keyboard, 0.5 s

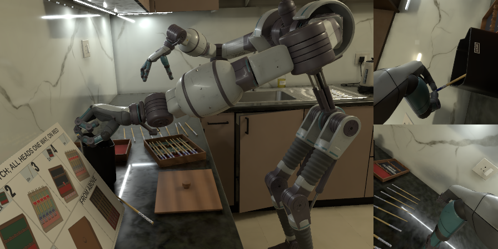R -164 218 1690, 0 100 0, -98 0 -18, 119, tips 21 -14 152, 30 130 154, 6 130 154. L -330 286 878, -70 52 -48, 71 52 -47, 0, tips 24 -47 133, 27 -68 135, 9 -55 81. Base. Camera 1284, -1 28 96, 100 4 0

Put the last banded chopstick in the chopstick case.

L> d25 r69 s66 q9
